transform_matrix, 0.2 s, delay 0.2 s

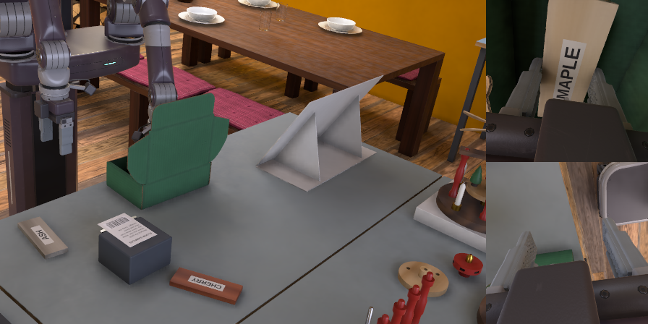R 410 -259 161, 1 0 -100, -100 -1 -1, 79. L 492 1 41, -1 0 -100, 100 0 -1, 54. Base. Camera 1636 -946 845, -59 67 -45, 70 70 12
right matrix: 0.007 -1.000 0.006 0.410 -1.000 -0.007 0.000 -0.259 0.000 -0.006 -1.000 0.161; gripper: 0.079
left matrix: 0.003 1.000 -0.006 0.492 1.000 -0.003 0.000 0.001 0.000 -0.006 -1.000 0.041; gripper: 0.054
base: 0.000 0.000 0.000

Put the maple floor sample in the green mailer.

right matrix: 0.007 -1.000 0.007 0.410 -1.000 -0.007 -0.001 -0.259 0.001 -0.007 -1.000 0.161
left matrix: 0.001 1.000 -0.008 0.491 1.000 -0.001 0.004 0.001 0.004 -0.008 -1.000 0.041; gripper: 0.068
